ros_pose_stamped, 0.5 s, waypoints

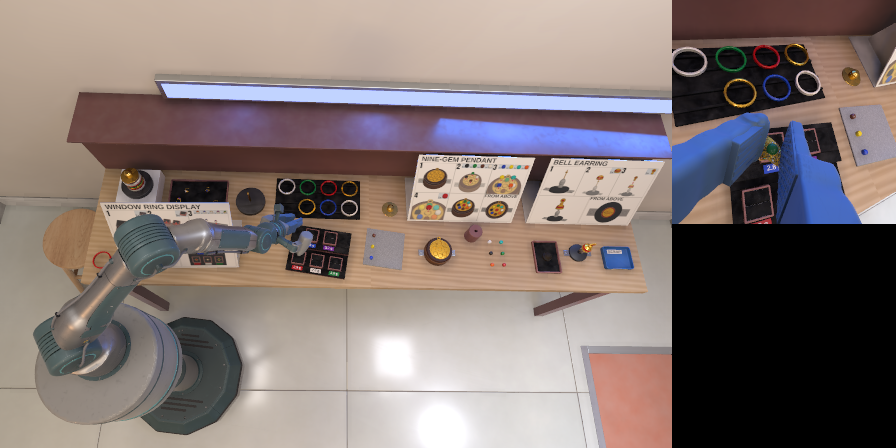R 515 -504 228, 56 -38 -74, -44 -89 13, 14. Base. Camera -13 -637 1630, 36 0 -93, 11 -99 4
pose: {position: {x: 0.5152, y: -0.5044, z: 0.2284}, orientation: {x: 0.913, y: -0.190, z: 0.333, w: 0.141}}
gripper: {position: 0.0140}
base: {forward: 0.0000, left: 0.0000, turn_left: 0.000}

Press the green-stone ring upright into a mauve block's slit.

pose: {position: {x: 0.4379, y: -0.6341, z: 0.0972}, orientation: {x: 0.859, y: -0.279, z: 0.405, w: 0.143}}
gripper: {position: 0.0099}
base: {forward: 0.0000, left: -0.0001, turn_left: 0.000}
